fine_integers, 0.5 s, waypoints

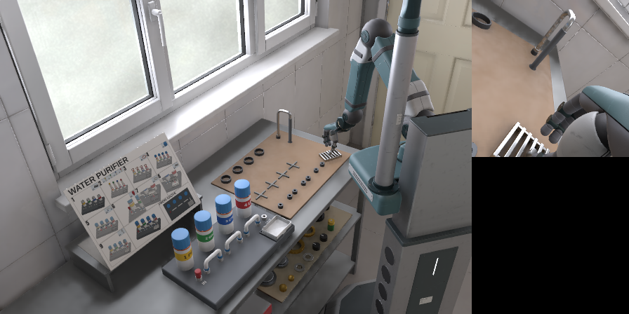R 502 105 67, 0 0 -100, 98 20 0, 25, tips 15 27 125, 21 67 126, 4 66 125. Base. Camera -1021 770 1166, 81 -13 -57, -20 -98 -6
50218,10515,6702,-19912,-24283,-27,2465,1514,2682,12469,2079,6654,12552,443,6641,12508,0,0,0

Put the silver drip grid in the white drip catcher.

50214,10415,5809,-19922,-24332,-23,2478,1517,2632,12468,2076,6660,12550,445,6647,12505,-2,0,0
